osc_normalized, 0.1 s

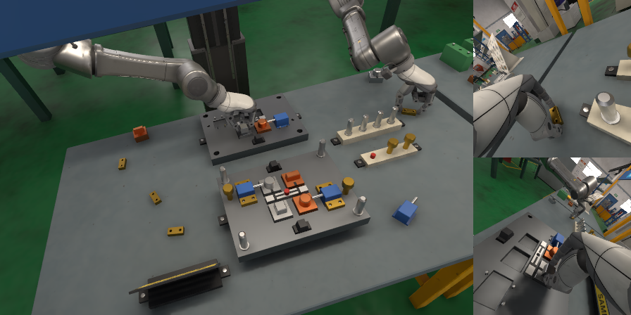R 432 -33 57, -1 3 -100, 4 100 3, 8, tips 16 33 134, 17 65 136, 7 49 68, -11 46 60. L 516 491 17, 2 3 -100, -59 -81 -4, 24, tips 13 -19 134, 16 -72 136, 7 -47 80, -11 -44 71. Base. Camera 1077 -161 643, -67 9 -74, 26 96 -11

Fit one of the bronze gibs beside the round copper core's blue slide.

[0.000, 0.000, 0.000, 0.000, 0.000, 0.000, 1.00, 0.000, 0.000, 0.000, 0.000, 0.000, 0.000, 0.000, 0.000, 0.000, 0.000, 0.000, 0.000, 0.000, 0.000, 0.000, 0.000, 0.000, 0.000, 0.85, 0.006, -0.075, -0.025, 0.012, 0.071, -0.031, 0.000, 0.000, -0.012, 0.000, 0.000, -0.006, 0.000, 0.000, 0.000]
